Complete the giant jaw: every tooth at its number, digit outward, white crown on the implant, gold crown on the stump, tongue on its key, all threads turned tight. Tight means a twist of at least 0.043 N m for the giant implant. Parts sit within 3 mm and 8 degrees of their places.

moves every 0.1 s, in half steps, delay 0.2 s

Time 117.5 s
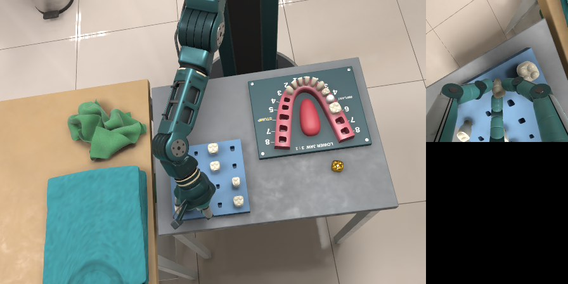C568 R461764309495599490441505580016t500485652i514508652m485508652e473688388

R531464538500484500500
R549486559500474500500
R565500579502464500500
R577502593502458500500
R581502599502456500500
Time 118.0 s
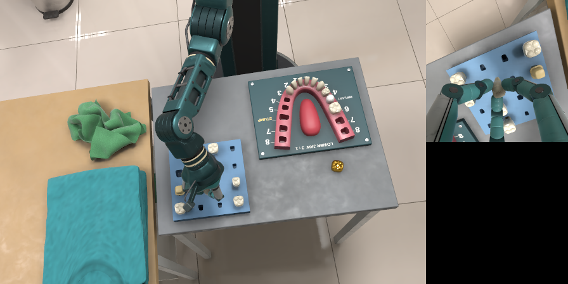C568 R469756319497599489429505570016t500485652i514508652m486508652e477698399

R583502601502454498500
R583502601502454498500
R583502601502454498500
R583502601502454500500
R583502601502454500500
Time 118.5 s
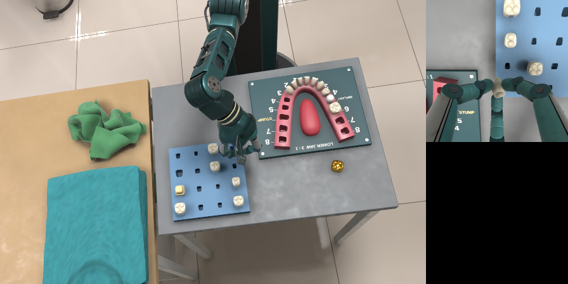C568 R491756346501599489407505536016t500485652i514508652m486508652e487709421

R581502601502456498500
R581502599502456498500
R575502589502458498500
R565502577500464498500
R547504555502474498500
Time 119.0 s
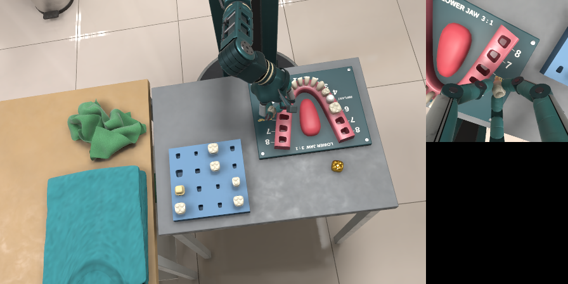C568 R513756374505599490400504495016t500485652i514508652m486508652e492713441

R528506534502484498500
R512506516
hold
hold
hold
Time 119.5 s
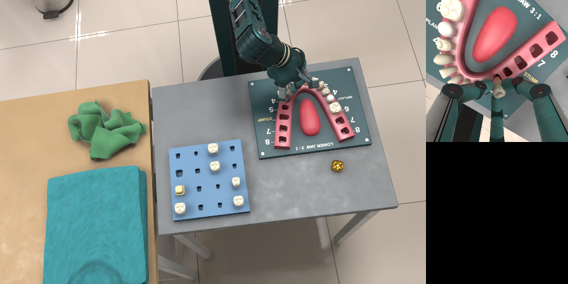C568 R522757385507599492403505478016t500485652i514508652m486508652e491713450

R502504500500490500500
R502508502498482500500
R500518502498486500500
R498526502
R500528500
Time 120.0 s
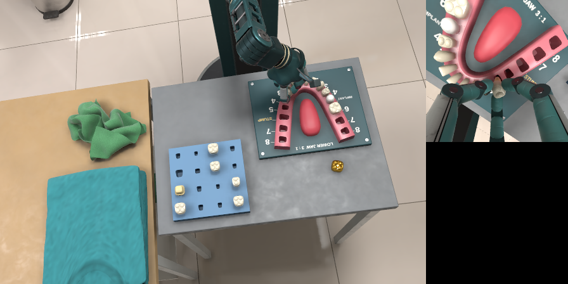C568 R523758385508599492405505470016t500485652i514508652m486508652e492713449

R500526500t500505498i492496496m508496496
R500520500t500502499i497499499m503499499
R500512500t500499500i501500500m499500500
R500506500t500499500m499501500
Rt500498500i501501500m498501500
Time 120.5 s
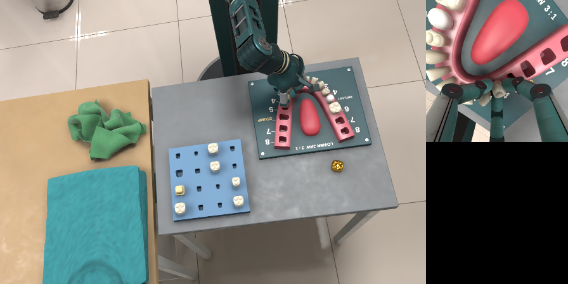C568 R522765385508599492405505469017t500484652i515509652m485509652e491713449

Rt500498500i502501500m498501500
Rt500498500
Rt500498500
R500498500
R500484500
R500470500t500498500i501501500m499501500
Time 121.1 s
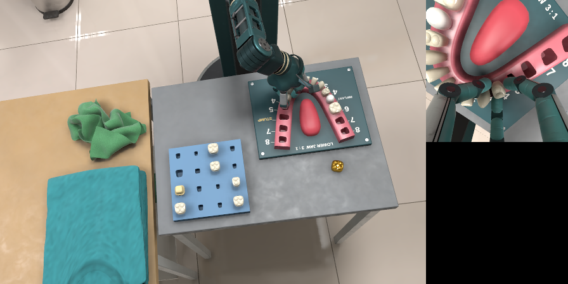C568 R522765385508599492405505469023t500481652i517510652m483510652e491713450

R498460498t500498500
R496458494500504502500t500498500i502501500m498501500
R488472478502514502500t500498500
R477490460502524502500
R461498437502536502500
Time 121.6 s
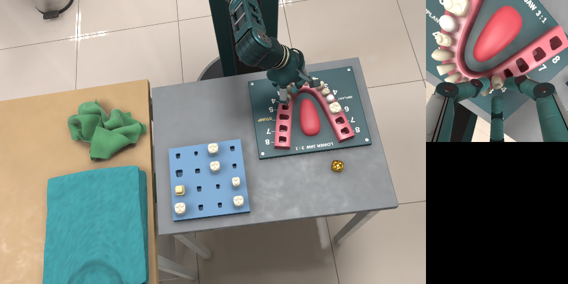C568 R522757385507599491405504470026t500479652i519511652m482511652e492713448

R449500417504548502500
R443500405504556502500
R439500397504562502500
R437500397504562502500
R437498397504562502500
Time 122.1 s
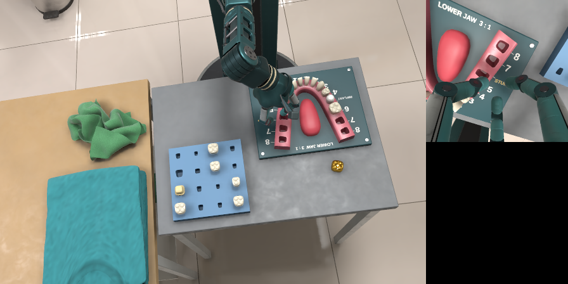C568 R511756366503600493400503508029t500477652i520511652m481511652e492713436

R437498397504562502500
R439500399504560500500
R445504409504554500500
R455510423502546500500
R467516446500532500500
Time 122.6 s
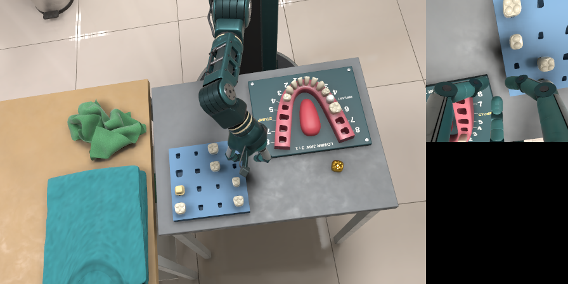C568 R493756338500600499422501562029t500477652i520511652m481511652e488707414

R482520470500520500500
R492514486
hold
hold
hold
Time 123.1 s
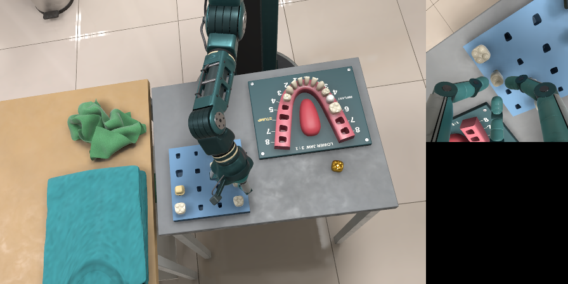C568 R485760325500600501441499581029t500477652i520511652m481511652e485702404

R502508500498500500500
R502516500
R502526502
R502532500498500502500t500502500i498499500m501499500
R502528500t500504500i496498500m503498500
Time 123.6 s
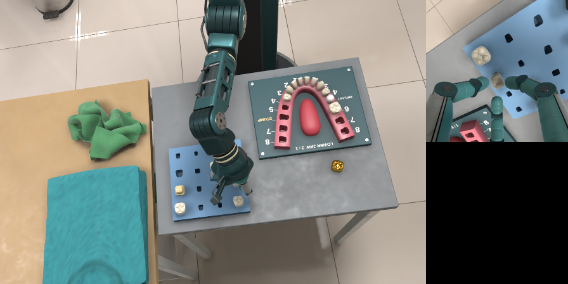C568 R486761325500600500441500581029t500477652i520511652m481511652e485702404

R500518502500500500500
R500508500t500504500i496498500m503498500
Rt500504500i496497500m503498500
R500500500t500499500i499500500m499500500
R500498500t500502498i495497497m504498498
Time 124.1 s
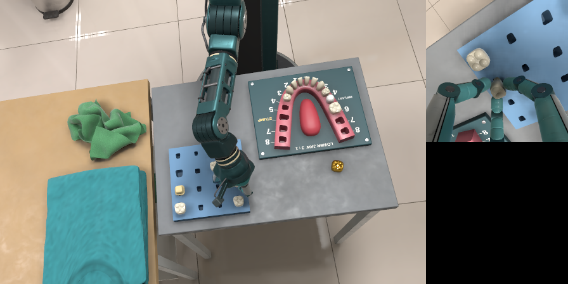C568 R486767325500600500441500581022t500481652i517510653m483510652e486702404

R500486500t500506497i491495495m508495496
R500468502t500507497i491495495m509495496
R504452508500496500500t500505498i493496497m507496497
R510448516500488500500
R524464536500476500500t500505498i492496496
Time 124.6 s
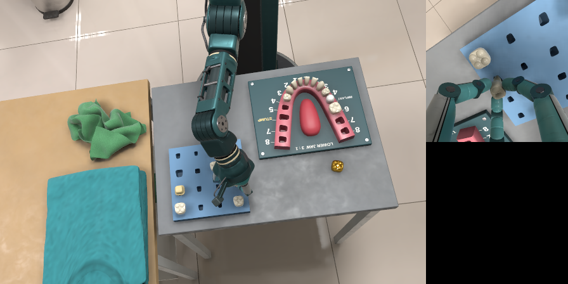C568 R486764325500600499441500581019t500482652i515509652m484509652e486702405

R539486559502462500500t500506498i491495495m508495496
R553498581502446500500t500507497i490494494m509494495
R563500593500436500500i490494495
R567502601500430500500
R567502603502430500500
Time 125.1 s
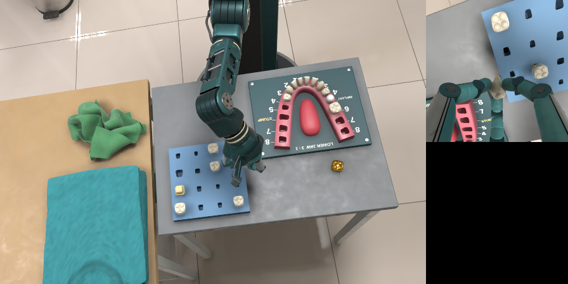C568 R494756338500600499420500560019t500482652i515509652m484509652e488707414

R569502603504430500500
R567502599502430500500
R561500591502436498500
R551500579504446498500
R537504556502462498500
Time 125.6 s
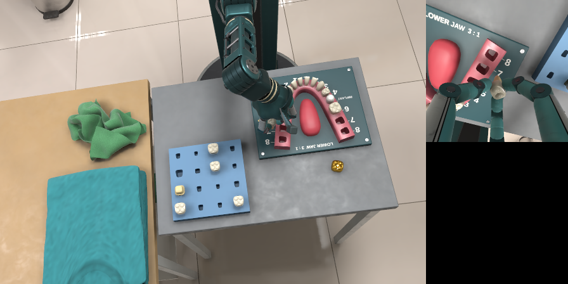C568 R512756365499600498400499499019t500482652i515509652m484509652e493712431

R522508532502478500500
R510506516502490500500
hold
hold
hold
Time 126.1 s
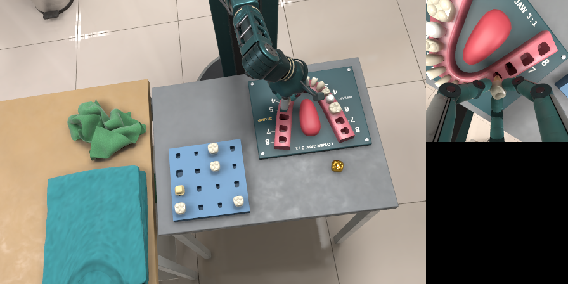C568 R521757379500600499405500468019t500482652i515509652m484509652e493713437

R500504500502494498500
R500510498502490498500
R500518498
R500524500
R500528500
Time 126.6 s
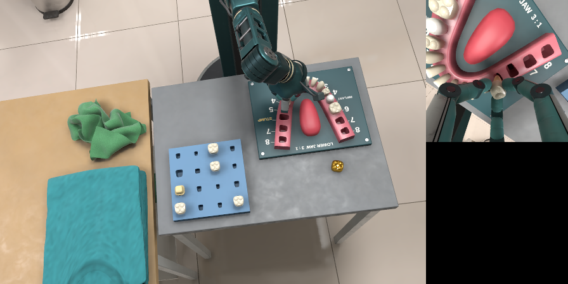C568 R521759379501600500407501464019t500482652i515509652m484509652e494713437

R500526500t500505498i493495497m507495497
R500520500t500502499i497498499m502498499
R500512500t500499500i501500500m499500500
R500506500t500499500m499501500
Rt500498500i502501500m498501500
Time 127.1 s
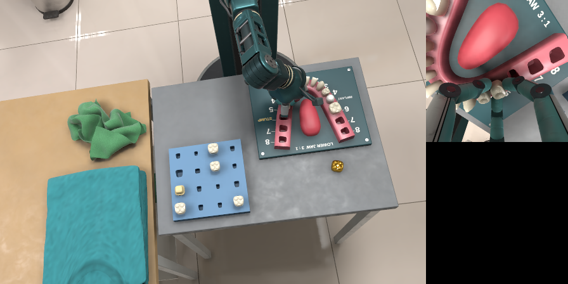C568 R521765379501600500407501464020t500482652i516509652m484509652e493713437

hold
hold
R500484500i502501500
R500468500t500499500
R496466496500502500500t500498500i502501500m499501500
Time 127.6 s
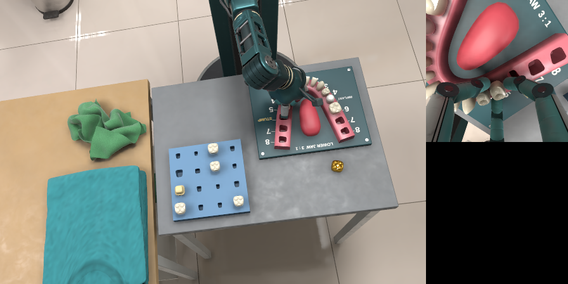C568 R521765379501600500407501464024t500479652i517510652m482510652e493713437

R488474490500506500500
R468486476502516500500
R447496459500528500500t500499501
R425500441500540500500
R409500429500548502500
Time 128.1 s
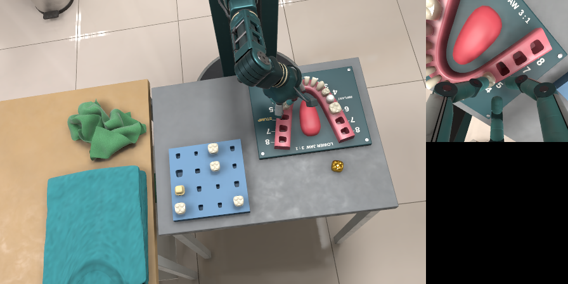C568 R516759375501600500404501472028t500477652i519511652m481511652e493712435

R401500423500552502500m499500501
R399500421500554502500
R399500421500554502500
R399500421500554502500
R399498421498554502500
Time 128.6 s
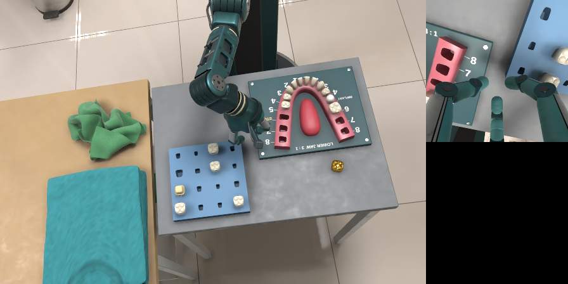C568 R491759355501600501402501519029t500477653i519511652m480512653e488710423

R399498421498554502500
R399500421498554502500
R401500421498554502500
R411500429500548502500
R423500439500542502500
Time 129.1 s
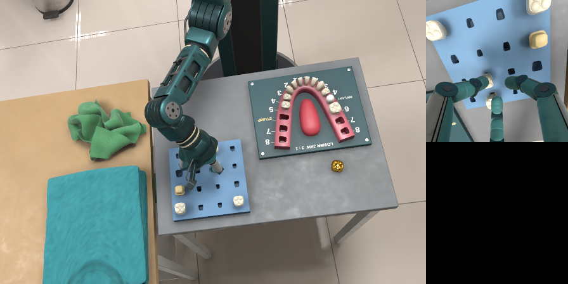C568 R463759333501600500424501565029t500477653i519511652m480512653e476702407

R445504457498530502500
R468510474498518502500
R488508488498508502500
hold
R502500498
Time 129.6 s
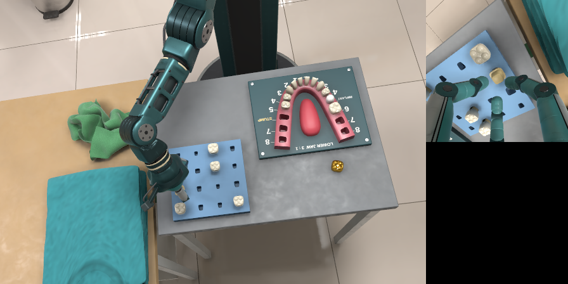C568 R447760321501600501446500584029t500477653i519511652m480512653e466691394

hold
hold
R500506500
R500516500500500502500
R502526500
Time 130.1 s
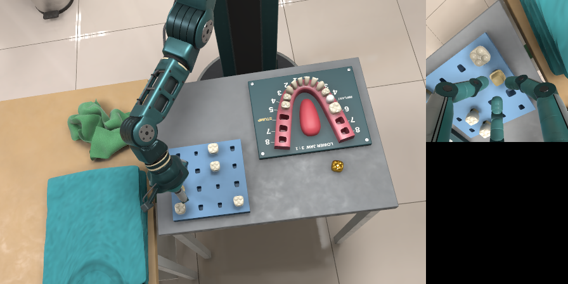C568 R447760321500600500447500584029t500477653i519511652m480512653e466690394

R502530498t500504500i498499500m503498500
R500526500500502500500t500506500i496498500m505497500
R500518500t500506500m505497500
R500508500t500506500i496498500m505497500
Rt500502500i499499500m502499499
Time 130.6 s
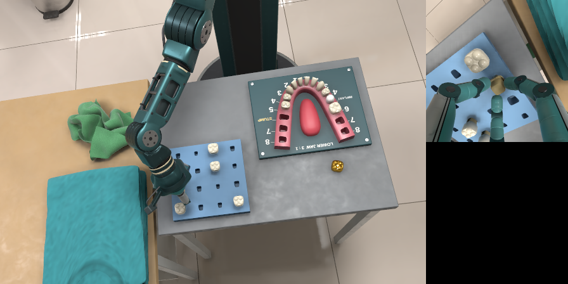C568 R447767321500600500447500585022t500481653i517510652m483510653e466688392

Rt500506497i492496496m510495495
Rt500511494i486492492m516491491
Ri487493493m515492492
Rt500509495
R500486500
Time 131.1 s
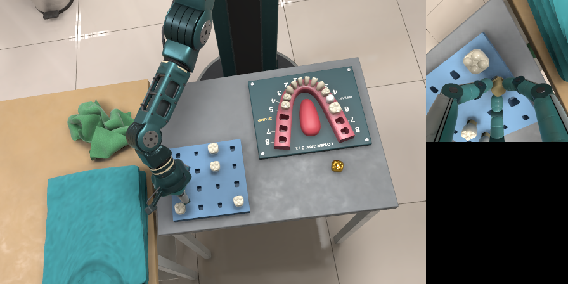C568 R447767321500600500447500585018t500484652i516509652m484509653e465688392

R500468500
R504448502500498500500
R512438508500494500500
R530450520500484500500t500510496i487493493m515492492
R550474535502474500500t500511495i485492492m517491491
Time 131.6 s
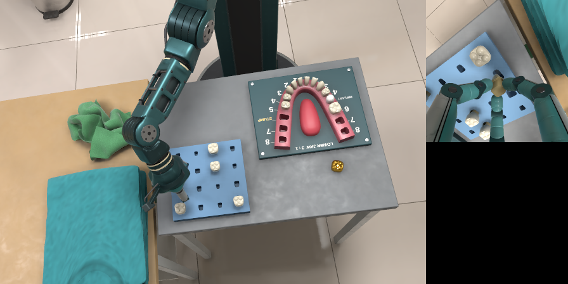C568 R448759321499600500446500584018t500484652i516509652m484509653e467691394

R573492551502462500500t500512494i484491491m519490489
R589498561502452500500t500513494i483491491m519489489
R599500567502448498500i483491490
R601500569500448498500i483491490
R603502571500446498500
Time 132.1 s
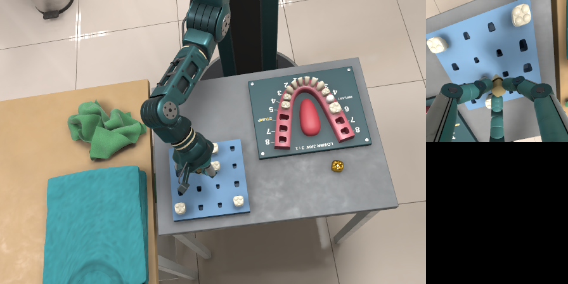C568 R465754333499600500422499562018t500484652i515509652m484509653e475700405

R603502571502446500500
R603502571502446500500
R601502569502446498500
R603502569502446498500
R601502569502448498500
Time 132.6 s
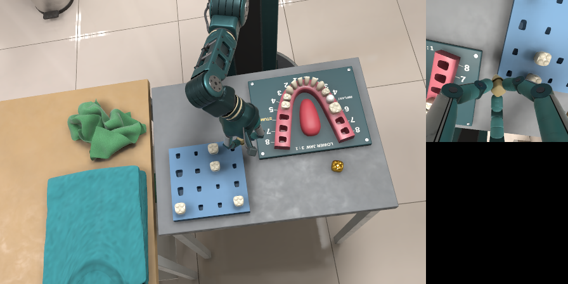C568 R493754353499600499401499517018t500484652i515509652m484509653e487709419

R591504563502454498500i482491490
R577508551502460498500i482491490
R554516535502472498500i482491490
R532520522502484498500i482491490m520490489
R514516510500492500500t500510495i485493492m517491490
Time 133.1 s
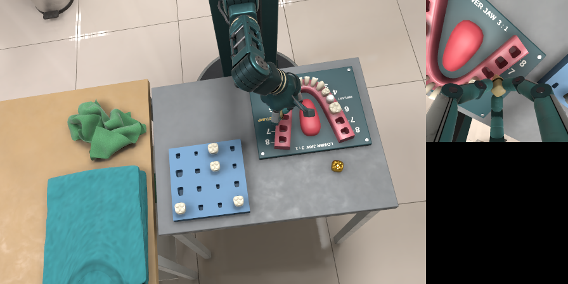C568 R517755370499600499404499474018t500484652i515509652m484509653e493711429

Rt500508496i487495493m514493492
R500500500500500498500i487495493m515493492
Ri487495494m514493493
Ri487495494m515493493
Ri487495494m515493493
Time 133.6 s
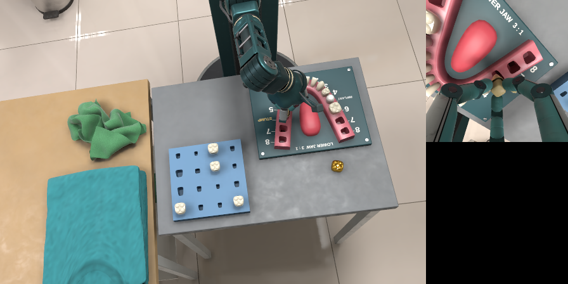C568 R520757372500600499405500469018t500484652i515509652m484509652e494712431

R498504500498500500500i487495494m515493493
R498510502494502500500i487495493m515493492
R500518502i487495493m515493492
R500524502i487495493m515493492
R500526500i487495494m515493493
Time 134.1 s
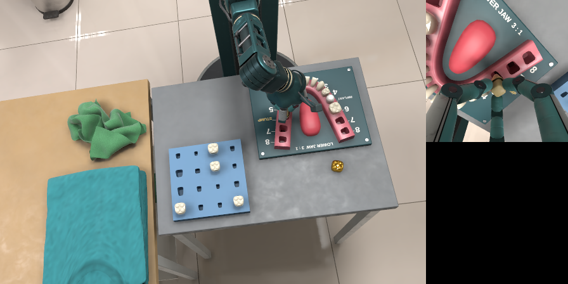C568 R520759372500600497405499470018t500484652i515509652m484509653e494712432

R500526500t500506498i490496496m511494495
R500520500t500502499i497499498m504498498
R500512500t500499500i501500500m499500500
R500506500t500499500i501501500
Rt500498500i502501500m498501500
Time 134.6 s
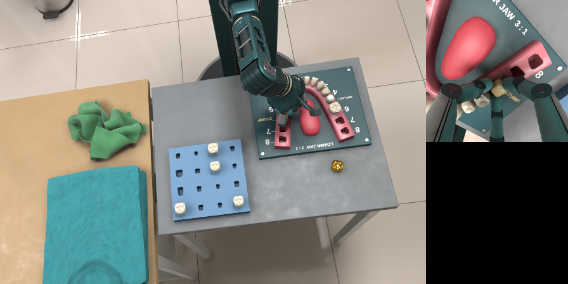C568 R520765372500600497405499470020t500483652i516509652m484509653e494712433

Rt500498500i502501500m498501500
Rt500498500i502501500m497502500
R500500500t500498500
R500486500t500498500i500500499m497502501
R498474500i499500500
R488474494500502502500t500499500
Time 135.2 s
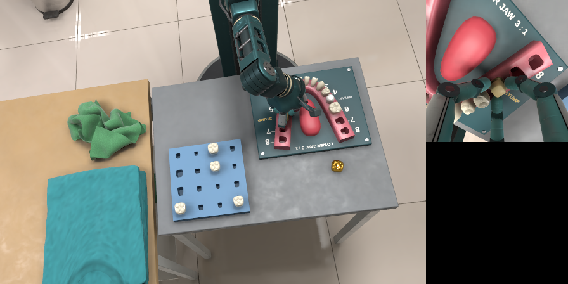C568 R520765372500600497405499470026t500479652i519511652m481511652e494712433

R474482488500504502500t500496500i503502501m498501500
R450492477502508500500t500495500i505503500m497502499
R426498467502512500500
R403500457502514500500i503502500m498501500
R389500451502516500500t500499500
